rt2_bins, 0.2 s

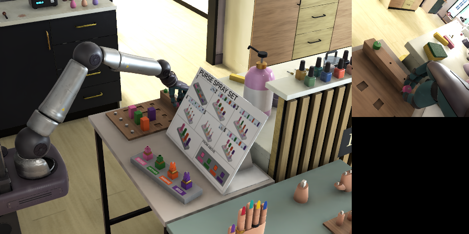R 713 196 71, 0 0 -100, 94 34 0, 13, tips 15 32 125, 24 60 126, 7 59 126, -10 40 66, -21 39 59. Base. Camera -84 -1344 1033, 39 76 -51, 89 -45 1

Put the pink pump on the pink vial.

0 128 128 128 128 128 128 255 129 137 124 127 124 127 128 124 127 128 128 126 129 128 126 128 128 128
